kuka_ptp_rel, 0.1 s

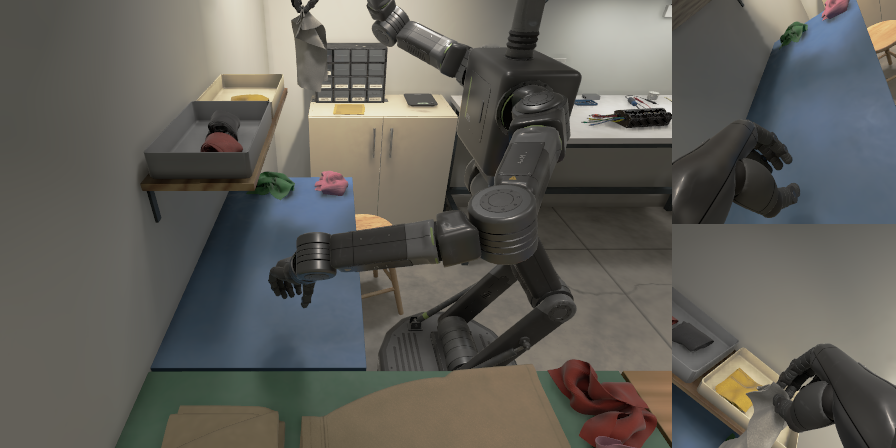R joints 108 44 -53 92 72 -94 35, 508 -224 1409, 29 9 -95, 94 14 30, 1, tips 17 43 121, 21 59 125, 4 58 125, -13 55 122, -27 57 110. L joints 69 62 -86 73 123 -52 -67, 504 364 913, 2 -4 -100, -50 86 -5, 25, tips 15 -27 124, 21 -66 126, 4 -67 125, -13 -67 122, -27 -69 109. Torso joints 369. Base. Camera 430 1033 1538, -1 -84 -55, -100 1 0

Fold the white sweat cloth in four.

R: PTP_REL {A1 -1.59, A2 0.47, A3 -0.37, A4 2.84, A5 -0.56, A6 0.09, A7 1.88}
R: GRIP(0.0)
L: GRIP(24.7)
